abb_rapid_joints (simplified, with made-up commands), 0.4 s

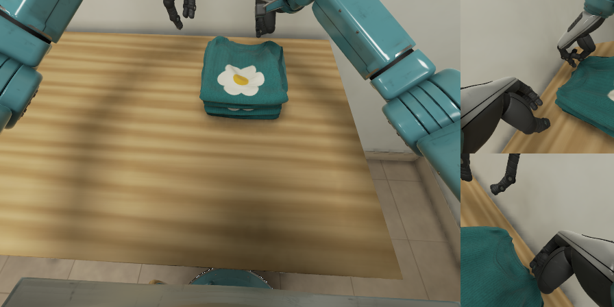R joints 84 9 -51 62 39 -64 23, 744 -48 905, 17 10 -98, 93 31 20, 0, tips 21 44 80, 17 48 125, 7 44 75. L joints 90 21 -48 68 56 -77 13, 712 137 957, 3 -8 -100, -92 38 -6, 30, tips 15 -24 125, 21 -69 126, 4 -69 126. Torso joints 185. Base. Camera 190 3 1221, 51 2 -86, 5 -100 0
T_ROB_R: MoveAbsJ [84.4,9.3,-50.8,62.2,38.6,-63.6,22.6], v10, fine, tool0;
T_ROB_R: g_MoveTo 0.0;
T_ROB_R: Set_thumb [21.1,44.1,80.4];
T_ROB_R: Set_index [17.1,48.3,124.7];
T_ROB_R: Set_middle [6.6,44.1,74.8];
T_ROB_L: MoveAbsJ [89.9,21.5,-48.3,68.2,56.0,-76.5,12.8], v10, fine, tool0;
T_ROB_L: g_MoveTo 30.0;
T_ROB_L: Set_thumb [15.1,-24.1,124.7];
T_ROB_L: Set_index [20.8,-69.0,125.6];
T_ROB_L: Set_middle [4.1,-69.1,125.6];
Set_torso [185.5];
Set_base [0.0,0.0,0.0];

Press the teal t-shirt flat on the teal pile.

T_ROB_R: MoveAbsJ [80.3,11.5,-51.4,66.9,35.8,-59.3,23.2], v50, fine, tool0;
T_ROB_R: Set_thumb [21.2,44.8,80.4];
T_ROB_R: Set_index [16.9,48.2,125.0];
T_ROB_R: Set_middle [6.6,44.1,74.7];
T_ROB_L: g_MoveTo 30.6;
T_ROB_L: Set_thumb [15.2,-23.9,124.8];
T_ROB_L: Set_index [20.9,-69.2,125.6];
Set_base [-0.2,0.0,0.0];
